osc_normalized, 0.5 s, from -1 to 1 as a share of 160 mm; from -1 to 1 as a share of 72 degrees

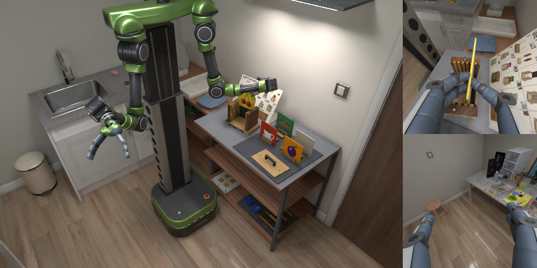R 472 -558 560, 71 -50 -50, -57 -82 0, 126, tips 0 -75 146, 12 74 147, -12 74 147. L 164 552 289, -73 -21 -65, -22 97 -8, 0, tips 0 8 144, 12 -7 146, -12 -7 145. Base. Camera 1389 -717 1331, -65 43 -63, 58 81 -4

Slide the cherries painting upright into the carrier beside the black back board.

[0.000, 0.000, 0.000, 0.000, 0.000, 0.000, -1.00, 0.000, 0.000, 0.000, 0.000, 0.000, 0.000, 0.000, 0.000, 0.000, 0.006, 0.005, -0.405, -0.001, 0.006, 0.000, 1.00, 0.000, 0.000, 0.000, 0.000, 0.000, 0.000, 0.000, 0.000, 0.000, 0.000, 0.000, 0.000]
